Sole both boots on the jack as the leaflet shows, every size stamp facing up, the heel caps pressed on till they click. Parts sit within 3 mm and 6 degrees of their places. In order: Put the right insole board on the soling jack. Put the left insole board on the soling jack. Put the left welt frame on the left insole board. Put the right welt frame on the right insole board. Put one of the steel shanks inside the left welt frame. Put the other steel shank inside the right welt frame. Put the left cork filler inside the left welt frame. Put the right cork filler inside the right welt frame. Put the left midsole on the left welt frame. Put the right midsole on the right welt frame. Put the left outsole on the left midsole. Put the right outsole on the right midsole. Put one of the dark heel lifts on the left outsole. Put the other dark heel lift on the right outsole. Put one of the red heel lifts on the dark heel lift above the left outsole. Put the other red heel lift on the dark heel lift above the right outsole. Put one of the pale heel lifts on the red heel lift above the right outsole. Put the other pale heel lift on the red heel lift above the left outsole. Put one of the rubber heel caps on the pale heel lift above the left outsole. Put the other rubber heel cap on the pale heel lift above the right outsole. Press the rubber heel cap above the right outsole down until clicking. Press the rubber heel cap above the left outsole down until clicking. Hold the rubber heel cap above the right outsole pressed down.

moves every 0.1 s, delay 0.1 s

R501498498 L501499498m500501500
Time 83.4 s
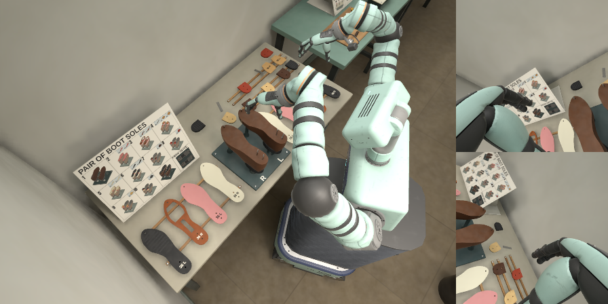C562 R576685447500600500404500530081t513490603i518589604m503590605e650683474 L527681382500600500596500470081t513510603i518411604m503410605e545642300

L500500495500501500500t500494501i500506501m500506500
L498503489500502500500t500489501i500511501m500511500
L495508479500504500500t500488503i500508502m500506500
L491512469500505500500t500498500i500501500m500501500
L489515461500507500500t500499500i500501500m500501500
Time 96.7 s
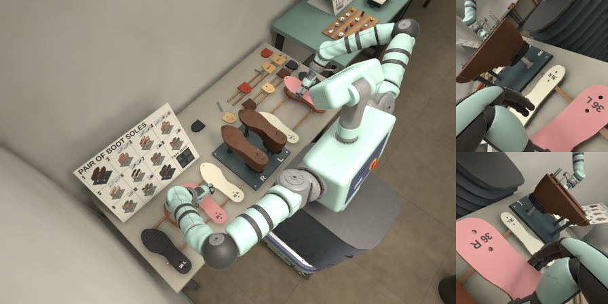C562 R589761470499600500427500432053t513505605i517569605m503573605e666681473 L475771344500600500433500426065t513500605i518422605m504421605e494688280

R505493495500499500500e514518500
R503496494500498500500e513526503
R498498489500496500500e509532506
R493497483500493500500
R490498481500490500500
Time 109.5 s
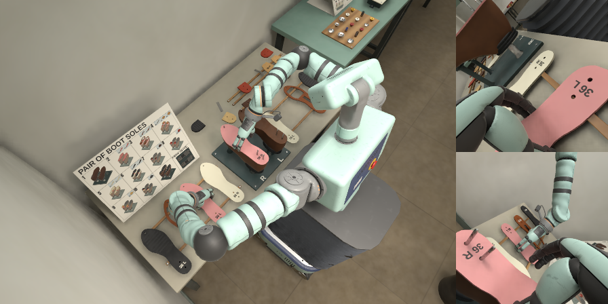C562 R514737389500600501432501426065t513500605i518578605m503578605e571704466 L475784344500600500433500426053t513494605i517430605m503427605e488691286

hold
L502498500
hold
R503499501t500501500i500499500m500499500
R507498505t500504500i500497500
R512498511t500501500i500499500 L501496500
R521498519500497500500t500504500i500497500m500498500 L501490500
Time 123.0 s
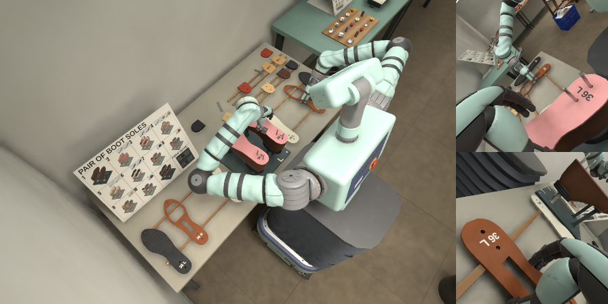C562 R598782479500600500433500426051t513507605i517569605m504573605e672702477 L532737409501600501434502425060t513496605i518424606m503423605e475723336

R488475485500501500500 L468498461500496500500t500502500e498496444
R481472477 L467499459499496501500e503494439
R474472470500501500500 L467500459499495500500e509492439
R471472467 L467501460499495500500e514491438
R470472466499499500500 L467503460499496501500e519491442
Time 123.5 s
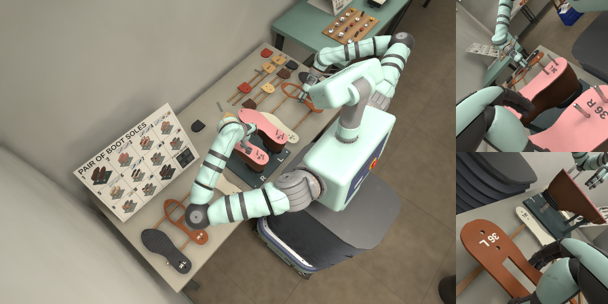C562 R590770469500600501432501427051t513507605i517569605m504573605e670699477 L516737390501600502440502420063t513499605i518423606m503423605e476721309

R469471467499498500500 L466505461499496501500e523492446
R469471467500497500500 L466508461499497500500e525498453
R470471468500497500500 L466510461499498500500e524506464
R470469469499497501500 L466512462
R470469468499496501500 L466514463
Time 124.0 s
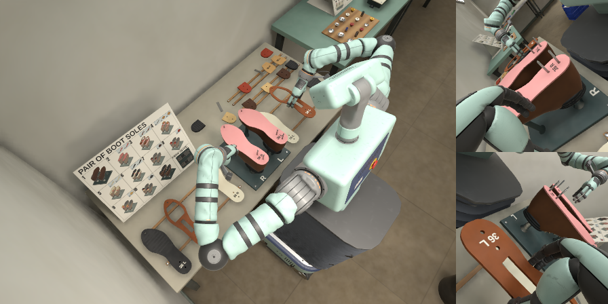C562 R571753450501600501435501424051t513507605i517569605m504573605e652710487 L496742366501600501445502416063t513499605i518423605m503423605e492722278

R470470468499497500500 L467515463499501501500
R470471468499498500500 L468517464499502501500
R469472467 L468519464499503501500
R469474466 L468520464499504501500e509511495
R469476465500501501500t499516498i501492499 L469521465500505501500
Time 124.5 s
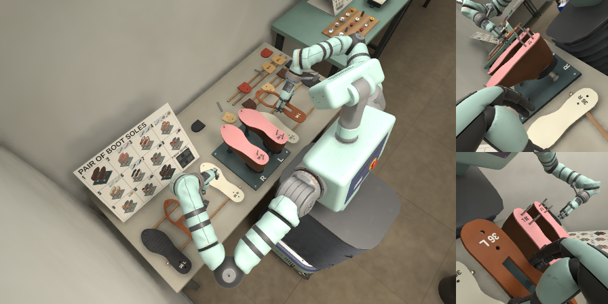C562 R554738431501600500439501421051t513507605i517569605m504573605e622708490 L478752346501600501442501418063t513499605i518423605m503423605e501729270

R470481465500503501500 L470522466500506501500
R471486467499505501500 L471523466499506500500
R477493474499505501500 L472522467499505500500
R486500483500504501500 L475521470499504501500
R493502492 L481518477499503501500
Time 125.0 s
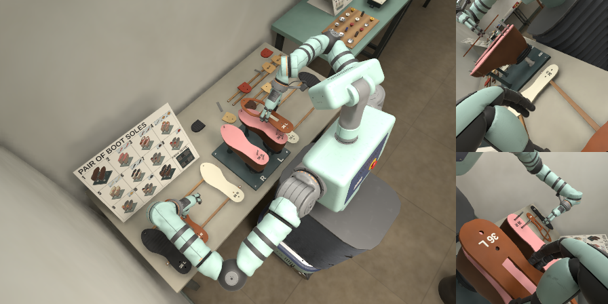C562 R538731414501600501434501425051t512507604i519569605m504573605e599703485 L461765327501600501435502424063t513499605i518423605m503423605e502731270

R499501498 L488513485
R501499500499500501500 L494507492e497507505
Rt502517499m499492500 L498502497
hold
L501498500
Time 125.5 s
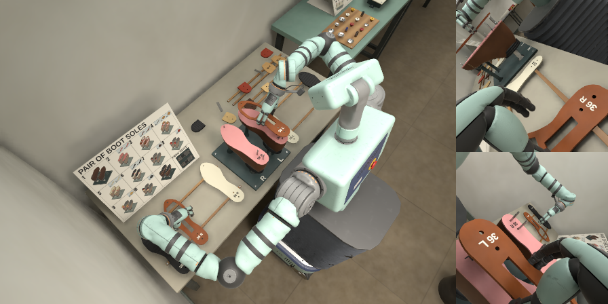C562 R537732413500600500433500426051t512507604i519569605m503573605e598703485 L456771321501600500433501426063t513499605i518423605m503423605e501733272

R502499500
hold
hold
R502499501 L503498501
R503499501 L503497502
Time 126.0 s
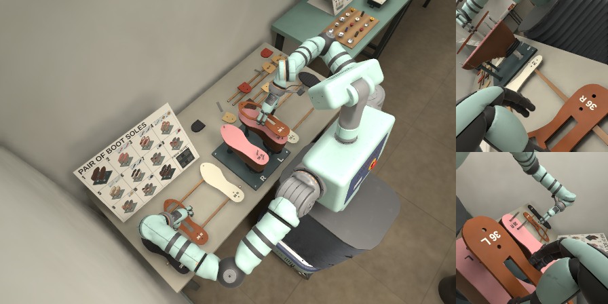C562 R537732413500600500433500426051t513507605i519569605m503573606e599704485 L456771321501600500433501426063t513499605i518423605m503423605e501733272

hold
L501498500
R501499500
hold
R502500500501500501500
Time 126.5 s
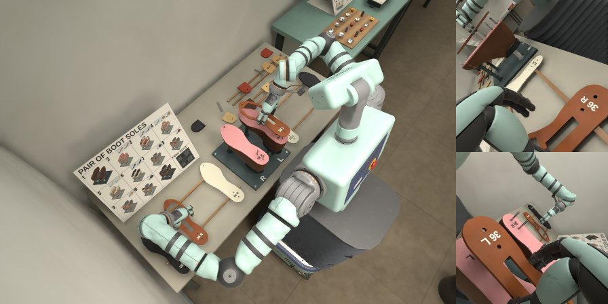C562 R537732413500600500433500426051t513507605i519569605m503573606e599704485 L456771321501600500433501426063t513499605i518423605m503423605e501733272

R502501499502499502500
R502502499502499502500
R502502499502499502500
R502501499
hold
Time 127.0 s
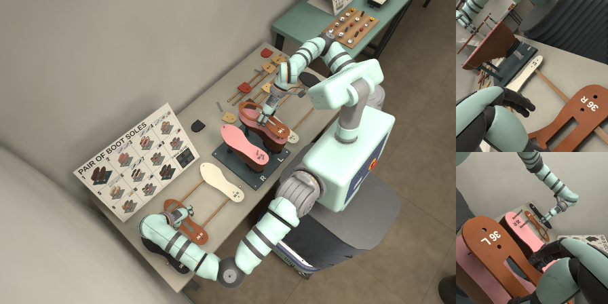C562 R537734413497600503434501425051t513507605i519569605m503573606e599704485 L456771321501600500433501426063t513499605i518423605m503423605e501733272

hold
R501499500
hold
R501501500
R501503500
R502504500
R502503500
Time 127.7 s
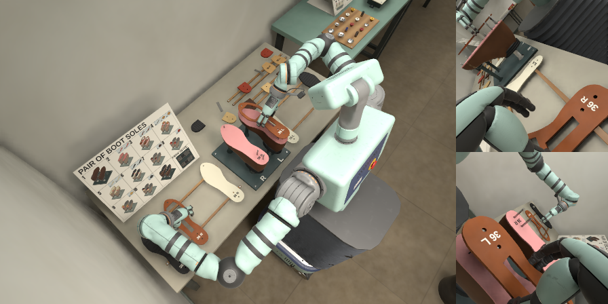C562 R537735413497600503434501425051t513507605i519569605m503573606e598705485 L456771321501600500433501426063t513499605i518423605m503423605e501733272

R502501500
hold
R501499500
hold
Rt500517498i498492499m501491498
hold
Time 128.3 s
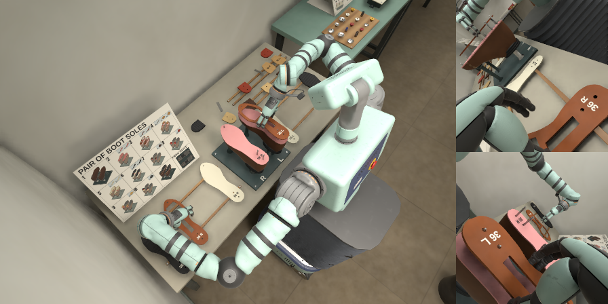C562 R537736413497600503434501425051t513507605i518569605m503573606e599706485 L456771321501600500433501426063t513499605i518423605m503423605e501733272

R502501500
R502504500
R501506500
R501507500
R501505500
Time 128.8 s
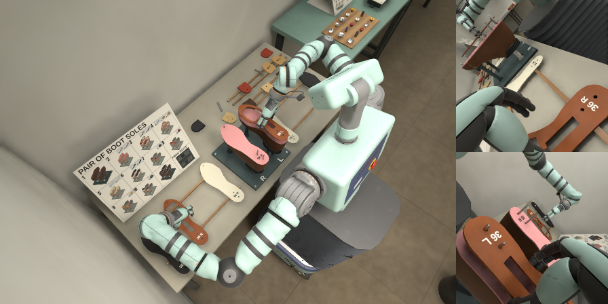C562 R537739413497600503434501425051t513507605i517569605m504572605e599708485 L456771321501600500433501426063t513499605i518423605m503423605e501733272

R501503500
R502502500
R502501500500501501500
hold
R501499500500500500500
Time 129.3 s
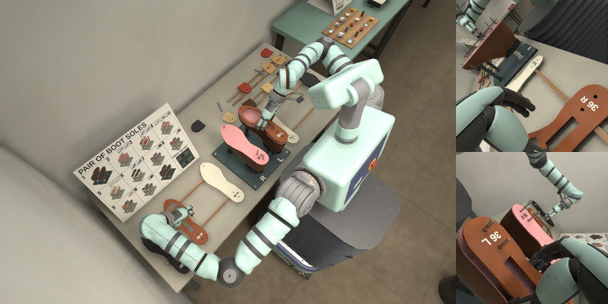C562 R537741413496600503434500425050t513507605i517569605m504572605e599710485 L456771322501600500433501426063t513499605i518423605m503423605e501733272

hold
R501500500
R501502500
R501505500
R502505500499500500500
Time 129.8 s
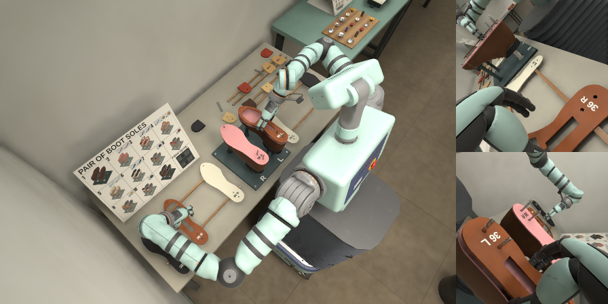C562 R537743413497600503434500425051t513507605i517569605m504572605e599711485 L456771321501600500433501426063t513499605i518423605m503423605e501733272

hold
hold
R501499500
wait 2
Rt500513499i501494500m500495500
Rt500504500i500498500m500498500
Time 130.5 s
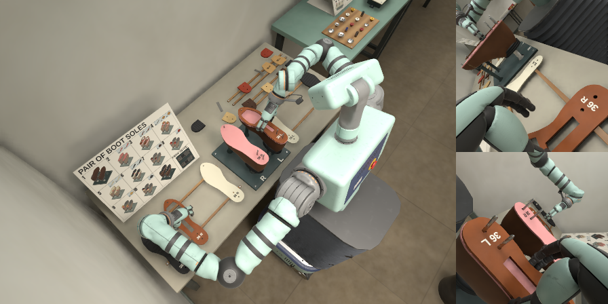C562 R537744413497600502434500425051t513507605i517569605m504572605e599712485 L456771321501600500433501426063t513499605i518423605m503423605e501733272

Rt500499500i500501500m500501500
Rt500499500i499501500
Rt500499500i500502500m500502500
Rt500498500i500502500m500502500
Rt500495500i500506500m500505500
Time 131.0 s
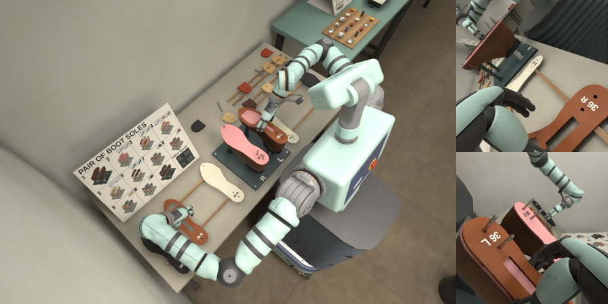C562 R537744413497600502434500425056t513505605i517571605m504575605e599712485 L456771322501600500433501426063t513499605i518423605m503423605e501733272

Rt500496500i500506500m500503500
Rt500498500
hold
R502497500
R502492500
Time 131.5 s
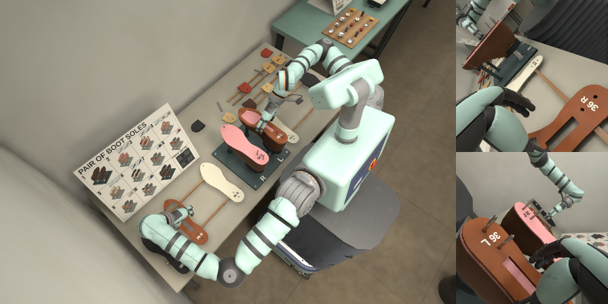C562 R537743413497600502434500425063t512501605i517577605m504578605e599712485 L456771321501600500433501426063t513499605i518423605m503423605e501733272

R501486500
R502483500
R502484500
R502490500
hold
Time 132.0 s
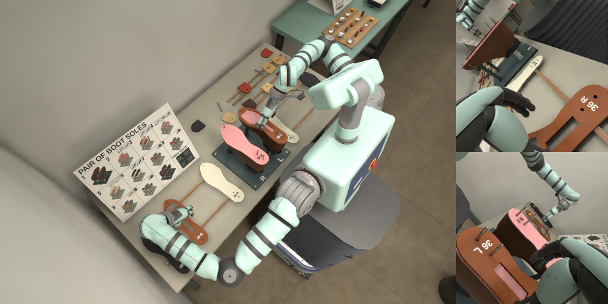C562 R537737413497600503434500425063t512501605i517577605m504578605e599706485 L456771321501600500433501426063t513499605i518423605m503423605e501733272

hold
hold
L502503500
L502510500500501501500
L501517500
L501520500
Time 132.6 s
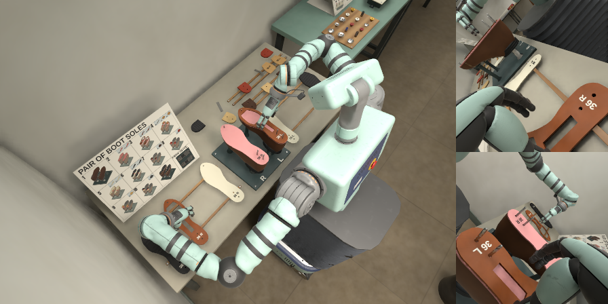C562 R538737413497600502434500425063t512501605i517577605m504578605e599706485 L456774321500600500433500426063t513499605i518423605m503423605e502736273

L502517500
L502513500
L502509500
L501506500
hold
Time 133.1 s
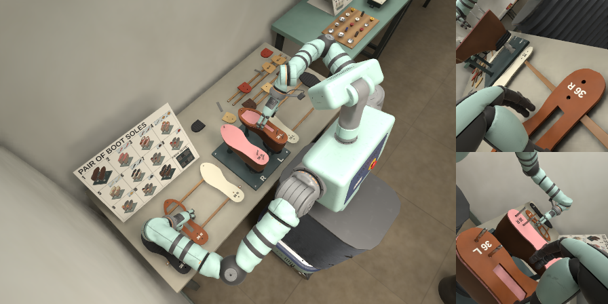C562 R538737413497600502434500425063t512501605i517577605m504578605e599706485 L456783322500600500432500426063t513499605i518423605m503423605e503741274

L501499500
Lt500498500i500502500m500503500
Lt500496500i500504500m500505500
Lt500496500i500504500
Lt500499500i500501500m500501500
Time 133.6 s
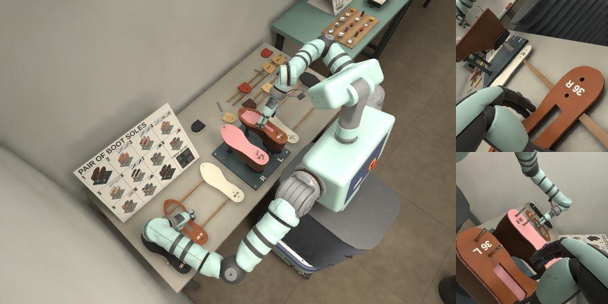C562 R538737413497600502434500425063t512501605i517577605m504578605e599706485 L456784322500600500433500426057t513496605i518427605m503427605e503742275

Lt500493500i500504500m500502500
Lt501487500i500507500m500504500
Lt501483499i500510500m500506499
Lt500486499m500507499
Lt500485498i499510499m500510498
Lm500510499
Lt500484498
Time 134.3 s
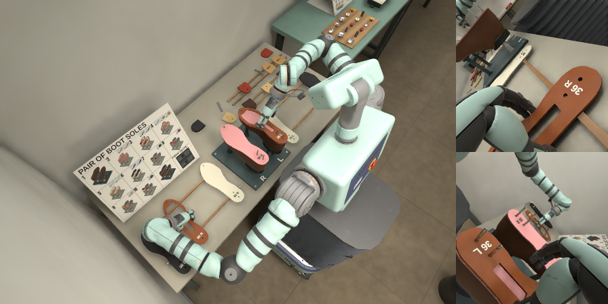C562 R538737413497600502434500425063t512501605i517577605m504578605e599706485 L456784322500600500433500426051t513492605i518430606m503427605e503742275

Lm501508499
hold
R501498500
R497498505500501500500
R491499511500502500500 L501497500
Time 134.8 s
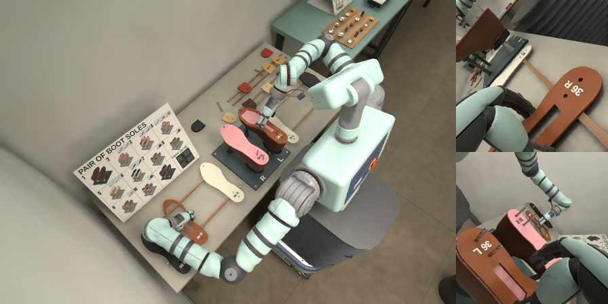C562 R537737413497600502434500425063t512501605i517577605m504578605e599706485 L456784322500600500433500426051t513493605i517431605m504428605e503742275

R483499519500504500500 L501491500
R476499525500506500500 L503484502
R471500531500508500500 L509479509500497500500e500493496
R468500534499510500500 L516475516500495500500e503495495
R467501536499512500500 L524472524500493500500e504495494
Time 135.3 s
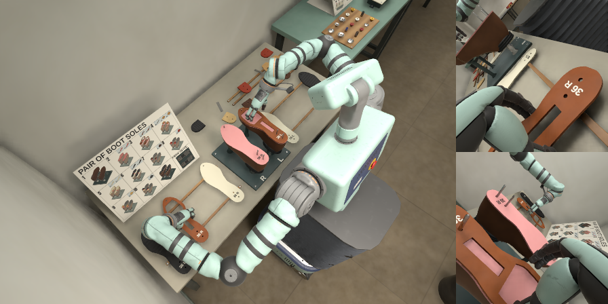C562 R524737426498600502426500433063t512501605i517577605m504578605e598708485 L458777324500600500435500424050t513492605i517431605m504428605e504738272

R467504537500513500500 L529470530500491499500e504495494
R469507538500512500500 L531469533501491499500
R470509538500510500500 L531469534501492500500
R474511535500506500500 L531469535500493500500
R479511531500503500500 L530469534501494499500
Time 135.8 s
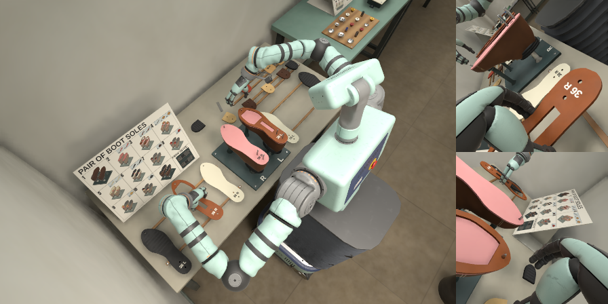C562 R506741446500600500414500449063t512501605i517577605m504578605e592711482 L473761342499600499447499415050t513492604i517431605m504428605e504733270

R485509523 L530469534501495499500e485488509
R490505514 L531468534
R496501506501501501500 L531468534
R500499502 L531469534501502499500
L532470535501504499500e474475526
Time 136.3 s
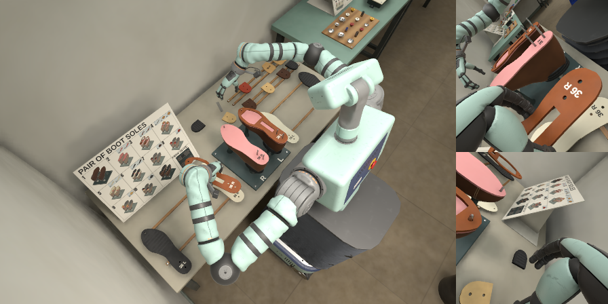C562 R499745455501600500413501451063t512501605i517577605m504578605e589713480 L489745361500600499451499413050t513492604i517431605m504428605e493721277

L532472535501506500500
L533474535501508500500
L534477536501509499500e473491547
L534483535501510499500e475503553
L531489532501509500500e480508553
